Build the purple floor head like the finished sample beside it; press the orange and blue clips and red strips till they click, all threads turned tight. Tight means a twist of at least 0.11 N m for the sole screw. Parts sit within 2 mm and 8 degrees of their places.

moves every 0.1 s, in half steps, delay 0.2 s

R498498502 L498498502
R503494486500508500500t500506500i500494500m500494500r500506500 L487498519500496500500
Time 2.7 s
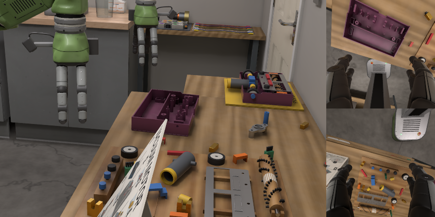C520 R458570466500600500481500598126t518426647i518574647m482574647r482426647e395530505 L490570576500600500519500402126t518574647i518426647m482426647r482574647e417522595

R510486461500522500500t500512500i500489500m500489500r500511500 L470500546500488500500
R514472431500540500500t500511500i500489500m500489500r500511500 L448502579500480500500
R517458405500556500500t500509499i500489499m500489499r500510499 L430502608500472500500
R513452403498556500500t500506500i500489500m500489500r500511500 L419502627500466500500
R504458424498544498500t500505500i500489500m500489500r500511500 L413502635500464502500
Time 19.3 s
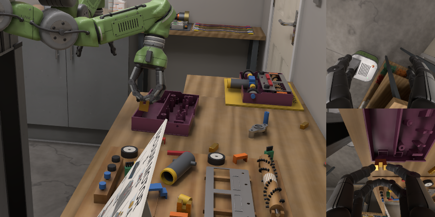C520 R492597556486594468598508481021t518483645i518519646m482505641r482496641e434545538 L436600708500600500595500531126t518574647i518426647m482426647r482574647e426553633

R498500498
R498510498
R500530496498500500500
R502542496
R502544498498500500500e502526502
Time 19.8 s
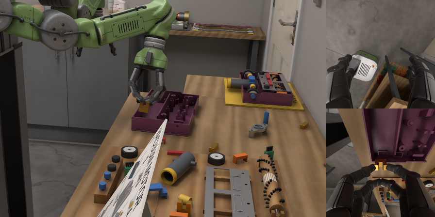C520 R492600555486593467598509481021t518483645i518519646m482505641r482496641e434548538 L436600708500600500595500531126t518574647i518426647m482426647r482574647e426553633

R500534498e500516500
R498520498500500498500e498510498
R498508498e498506498
R500502498
R500500500
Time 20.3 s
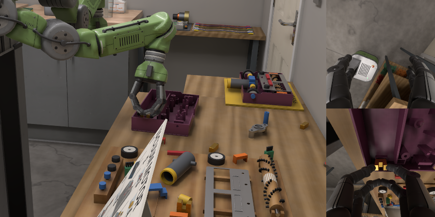C520 R492608555486593466598508481021t518483645i518519646m482505641r482496641e434552538 L436600708500600500595500531126t518574647i518426647m482426647r482574647e426554633

R502498502
hold
R502498500
R500500498502500498500
R498504496506500496500
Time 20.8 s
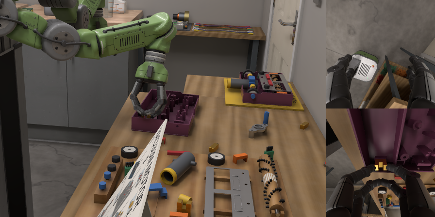C520 R493608556486593466598508481021t518483645i518519646m482505641r482496641e435552538 L436600708500600500595500531126t518574647i518426647m482426647r482574647e426554633

R496506494510500493500
R494504492513500489500
R491502490515498487500
R491504490517498487500
R494504492514500491500
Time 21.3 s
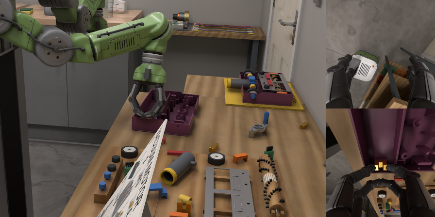C520 R492609555493597475598502482021t518483645i518519646m482505641r482496641e429557534 L436600708500600500595500531126t518574647i518426647m482426647r482574647e426554633

hold
hold
R498498500500500500500
hold
R498498498
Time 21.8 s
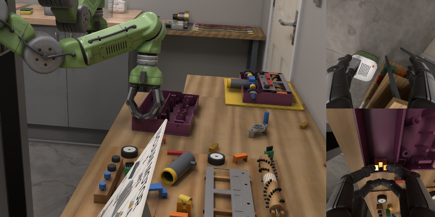C520 R492610554497598481598500482021t518483645i518519646m482505641r482496641e425560532 L436600708500600500595500531126t518574647i518426647m482426647r482574647e426554633

hold
hold
R500500496
R500502496
hold
